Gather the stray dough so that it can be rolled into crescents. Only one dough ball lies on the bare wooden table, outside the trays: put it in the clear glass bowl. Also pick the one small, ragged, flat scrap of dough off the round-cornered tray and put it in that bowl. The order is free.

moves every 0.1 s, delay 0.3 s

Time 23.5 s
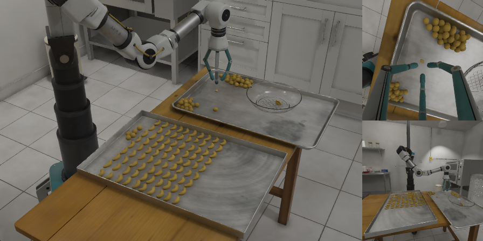C534 R532722654500600499579500439030t500479699i518511700m481511699e458665604

hold
hold
hold
R499499501
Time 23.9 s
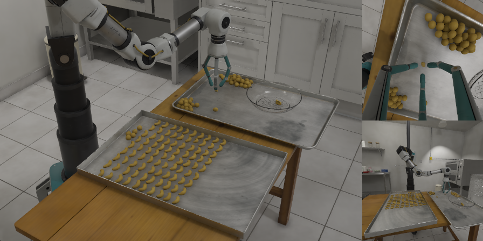C534 R532727654500600499579500439030t500479699i518511700m481511699e457665604

hold
R499500501
R500502502
R500504502
R500505502
R499505502
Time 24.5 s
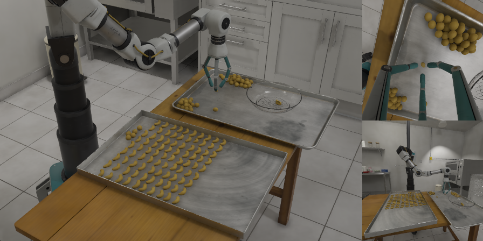C534 R532728655500600500579500439030t500479699i518511700m481511699e457665604

R499505502
R499506502
R499506501
R499506501
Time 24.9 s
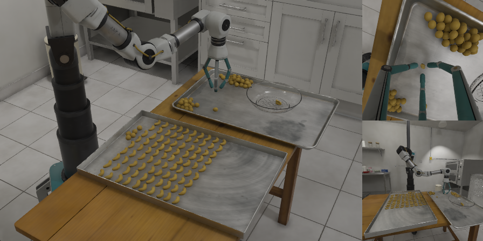C534 R532730655500600500579500439030t500479699i518511700m481511699e457665604

R499505501
R499506500
R499506500
R499499500
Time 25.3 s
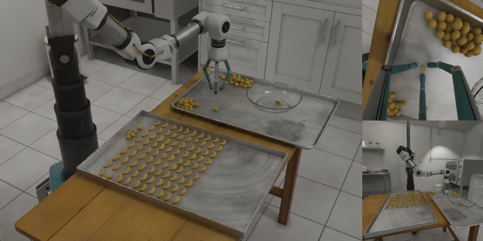C534 R532732655500600500579500439030t500479699i518511700m481511699e457665604

hold
Ri501500500
Ri502500500
hold
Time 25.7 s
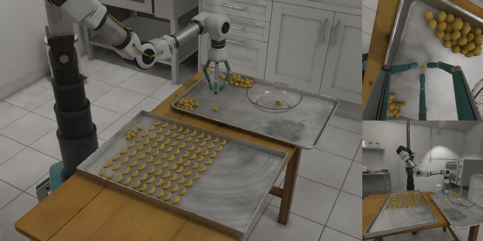C534 R533732655500600500579500439029t500479699i518511699m481510699e457665604

hold
R498499500t500503500i497499500m502499500
Rt500505500i492496500m507496500
Rt500505500i492496500m504498500
Rt500505500i496498500m504498500
R499500500t500505500i498499500m503498500
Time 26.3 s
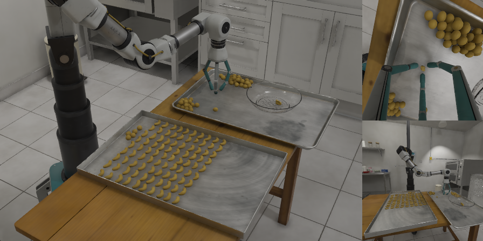C534 R532732655500600500579500439024t500482699i516509699m484509699e457665604

Rt500503499i496498499m505497499
Rt500502499i495497499m505497499
Rt500502499
hold
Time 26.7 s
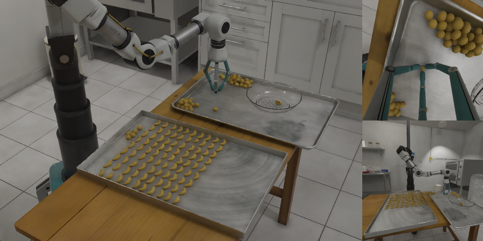C534 R532732655500600500579500439011t500488699i510506699m489506699e457665604

Ri498499500
Rt500501500m502499499
hold
R499497500t500501500
R498494500m501500500
R499488500
R499483501m500500501
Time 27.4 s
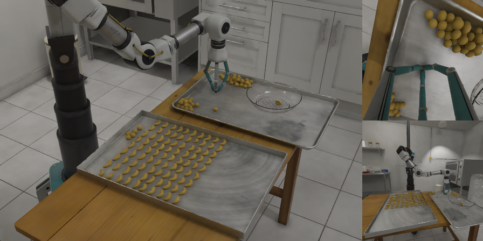C534 R532732655500600500579500439004t500490698i506504698m493504698e457665604

R499477501t500499501i501500500m499500501
R499472501
R499467500
R499464500
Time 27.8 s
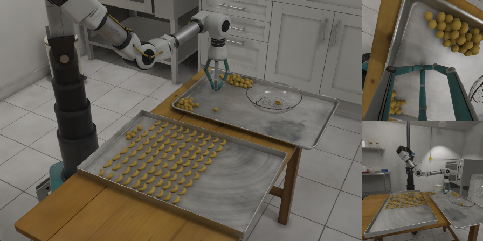C534 R532729655500600500579500439004t500490698i506503699m493504699e457665604

R499464500
R499468500
R498475500m500501500
R498482501
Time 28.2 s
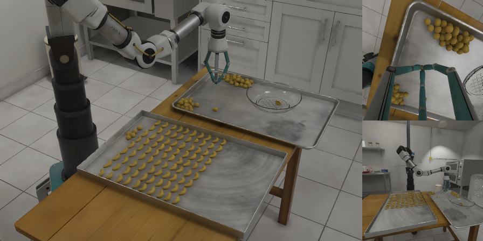C534 R532718655500600500579500439006t500489699i507504699m492504699e458664606

R499488501
R499493501
hold
hold
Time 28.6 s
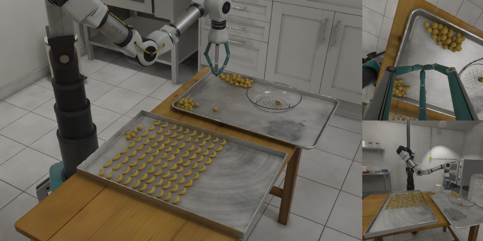C534 R532711655500600500579500439006t500489699i507504699m492505699e459663607

hold
R508498495501500498500
R519498489502500495500
R532497480504500491500
R542497474505500487500e511506471
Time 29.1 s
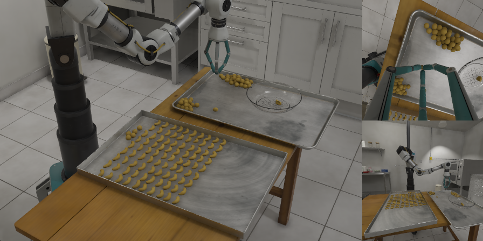C534 R532710655500600500579500439006t500489699i507504699m492505699e459662607

R549497469507500484500
R554497466508500481500
R556497465508500480500
R556498465508500479500
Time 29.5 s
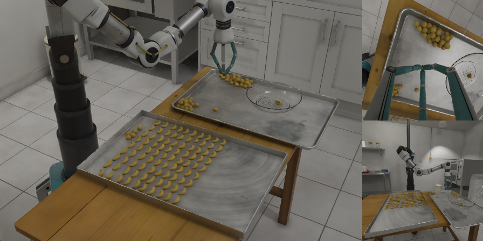C534 R544709649510599504579494439006t500489699i507504699m492505699e462664599

R556500465508500479500
R556504466509500479500
R552514470508500481500
R544527477507500483500
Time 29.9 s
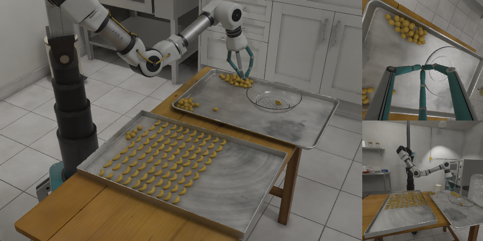C534 R564709638531594513576483438006t500489699i507504699m492505699e463667587

R532536486505500487500
R521540493503500491500
R511538499
R506532502
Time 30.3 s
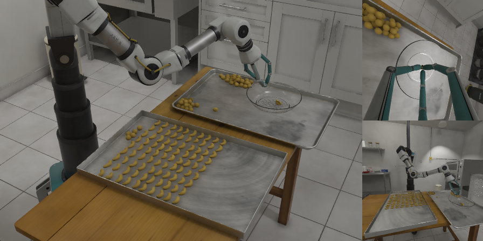C534 R582714629550584521572473436006t500489699i507504699m492505699e463669580

R503523503
R501516502
hold
hold
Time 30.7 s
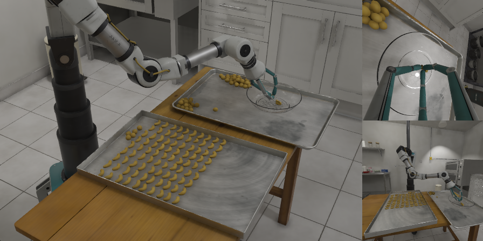C534 R587726628554581522570471435006t500489699i507504699m492505699e463669580

R499500500
hold
hold
hold
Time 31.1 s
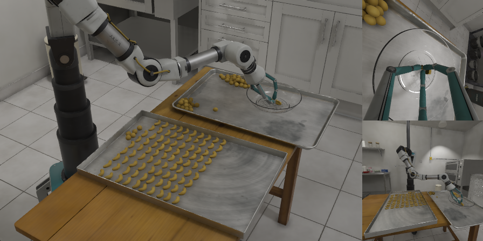C534 R588729628554581522570471435006t500489699i507504699m492505699e462669581

Ri501501500m499500500
Rt500496500i504503500m496502500
Rt500493501i508505501m492504501
Rt500493500i508505501m492504501
hold
Rt500498500m498501500
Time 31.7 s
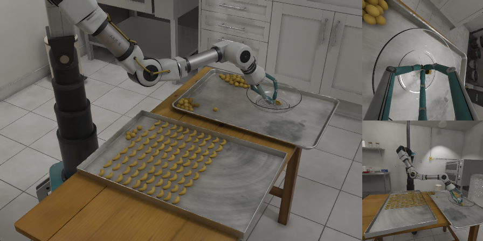C534 R588729628554581522570471435012t500487699i510506699m490506699e463669581

hold
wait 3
R497490500
R496481500e502499493
R496474499e502499492
